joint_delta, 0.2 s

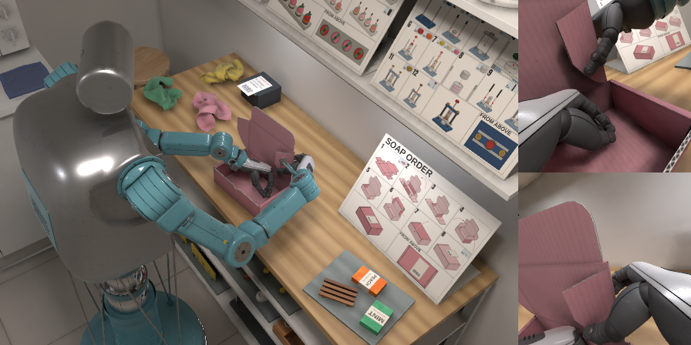R joints 33 12 -15 73 65 -55 11, 574 -74 919, -9 80 -59, 99 11 0, 54, tips 15 9 125, 21 79 125, 4 79 125. L joints 30 4 -44 76 21 -46 40, 497 -62 818, -8 -47 -88, -98 19 -1, 0, tips 16 -42 124, 21 -53 125, 4 -45 121. Torso joints 362. Base. Camera -255 -1020 2170, 42 56 -72, 81 -58 2

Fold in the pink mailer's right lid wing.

R532501471456520524494497t503504500i500501500m500499500 L495501498487501508496500t500497499i499503499m500496504 B500500500
